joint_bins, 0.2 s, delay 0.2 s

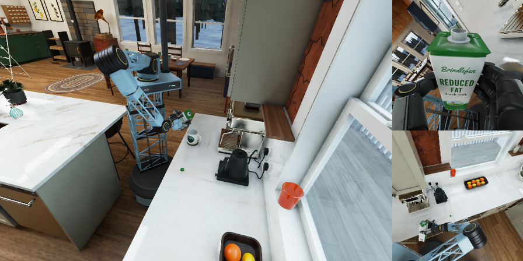R joints 38 70 27 126 28 50 -27, 350 154 194, -47 84 -26, 70 17 -70, 62, tips 0 -45 176, 30 40 178, 0 40 178, -30 41 178. Torso joints 821. Camera 1398 -421 897, -69 46 -56, 53 85 4

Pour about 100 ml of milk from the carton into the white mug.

116 136 119 118 128 141 147 79 128 128 128 128 128 128 128 128 128 128 128 128 128
